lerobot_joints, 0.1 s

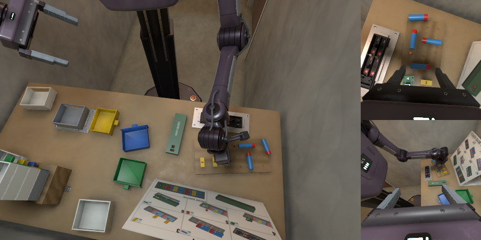R joints -38 73 60 141 -69 45 -109, 299 -173 449, 1 81 -59, 97 -14 -19, 110. L joints 17 15 -24 76 3 -94 107, 518 263 69, -1 36 -93, 100 3 1, 78. Torso joints 875. Base. Camera 692 113 806, -40 -3 -92, 4 100 -5
{"right_j1.pos": -38.3, "right_j2.pos": 72.9, "right_j3.pos": 59.7, "right_j4.pos": 141.0, "right_j5.pos": -69.3, "right_j6.pos": 45.2, "right_j7.pos": -108.7, "right_grip.pos": 100, "left_j1.pos": 17.0, "left_j2.pos": 14.8, "left_j3.pos": -23.8, "left_j4.pos": 76.5, "left_j5.pos": 3.1, "left_j6.pos": -94.0, "left_j7.pos": 107.2, "left_grip.pos": 71, "t1.pos": 874.8, "forward.pos": 0.0, "left.pos": 0.0, "turn_left.pos": 0.0}

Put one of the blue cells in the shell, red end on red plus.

{"right_j1.pos": -38.3, "right_j2.pos": 73.1, "right_j3.pos": 59.7, "right_j4.pos": 140.9, "right_j5.pos": -69.2, "right_j6.pos": 45.2, "right_j7.pos": -108.7, "right_grip.pos": 100, "left_j1.pos": 17.1, "left_j2.pos": 14.6, "left_j3.pos": -24.0, "left_j4.pos": 75.5, "left_j5.pos": 3.3, "left_j6.pos": -93.0, "left_j7.pos": 107.3, "left_grip.pos": 71, "t1.pos": 874.7, "forward.pos": 0.0, "left.pos": 0.1, "turn_left.pos": 0.0}
